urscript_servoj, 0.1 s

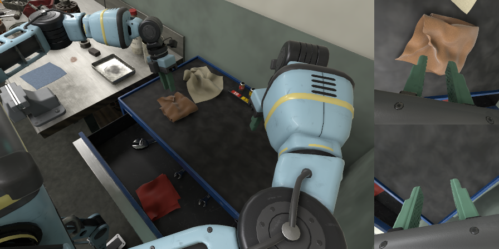R joints 120 35 -101 69 106 -89 -24, 583 -262 323, 5 9 -99, 84 -55 -1, 40. L joints 103 28 -91 74 105 -75 44, 567 111 223, 1 -34 -94, 0 -94 34, 28. Torso joints 496. Base. Camera 188 -381 761, 44 45 -78, 73 -69 1
servoj([2.0907, 0.6187, -1.7542, 1.2041, 1.8466, -1.5598, -0.4184]) # right
rq_move(162) # right
servoj([1.8051, 0.4889, -1.5938, 1.2885, 1.8327, -1.3034, 0.7674]) # left
rq_move(191) # left
set_torso([0.496])
set_base([0.000, 0.000, 0.0000])

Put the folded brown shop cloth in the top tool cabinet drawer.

servoj([1.8461, 0.4599, -1.6134, 1.3040, 1.8098, -1.3577, 0.8070]) # left
